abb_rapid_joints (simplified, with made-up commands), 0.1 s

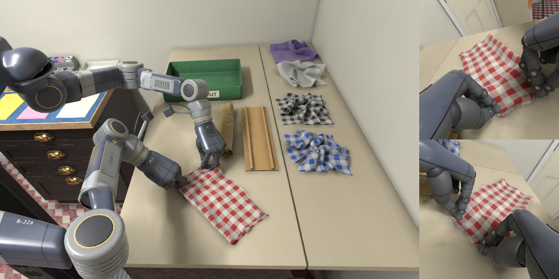R joints -5 81 -95 96 40 -101 134, 444 90 15, 19 23 -95, 86 -51 5, 0, tips 15 46 124, 24 46 124, 9 57 124, -10 43 56, -22 42 51. L joints 49 73 -82 81 101 -64 -27, 524 138 15, -15 -17 -97, -57 82 -5, 0, tips 12 -47 123, 23 -45 124, 2 -53 122, -10 -41 58, -21 -40 53. Torso joints 571. Base. Camera 602 -387 641, -7 71 -70, 100 4 -7
T_ROB_R: MoveAbsJ [-4.9,80.7,-94.7,95.7,39.8,-101.5,134.4], v10, fine, tool0;
T_ROB_R: g_MoveTo 0.0;
T_ROB_R: Set_thumb [14.5,45.9,124.3];
T_ROB_R: Set_index [23.8,46.1,124.3];
T_ROB_R: Set_middle [9.2,56.6,123.6];
T_ROB_R: Set_ring [-9.9,43.4,55.6];
T_ROB_R: Set_little [-21.8,41.9,50.9];
T_ROB_L: MoveAbsJ [48.9,72.7,-81.7,80.7,100.6,-64.1,-27.0], v10, fine, tool0;
T_ROB_L: g_MoveTo 0.0;
T_ROB_L: Set_thumb [12.2,-47.2,122.7];
T_ROB_L: Set_index [23.3,-45.1,123.9];
T_ROB_L: Set_middle [2.2,-52.6,121.7];
T_ROB_L: Set_ring [-9.9,-41.1,58.0];
T_ROB_L: Set_little [-21.4,-40.3,52.6];
Set_torso [570.7];
Set_base [0.0,0.0,0.0];

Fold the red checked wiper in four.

T_ROB_R: MoveAbsJ [-4.8,80.3,-95.0,95.5,39.9,-101.1,134.4], v30, fine, tool0;
T_ROB_R: Set_thumb [20.9,84.0,101.9];
T_ROB_R: Set_index [16.7,28.8,114.9];
T_ROB_R: Set_middle [4.6,39.7,115.1];
T_ROB_R: Set_ring [-10.0,43.7,55.4];
T_ROB_R: Set_little [-21.5,41.9,50.9];
T_ROB_L: MoveAbsJ [48.8,72.5,-81.9,80.2,100.4,-64.0,-27.4], v30, fine, tool0;
T_ROB_L: Set_thumb [20.2,-79.8,102.8];
T_ROB_L: Set_index [17.2,-30.0,115.6];
T_ROB_L: Set_middle [5.3,-40.7,116.7];
T_ROB_L: Set_ring [-9.9,-42.1,56.0];
T_ROB_L: Set_little [-21.2,-41.2,51.9];
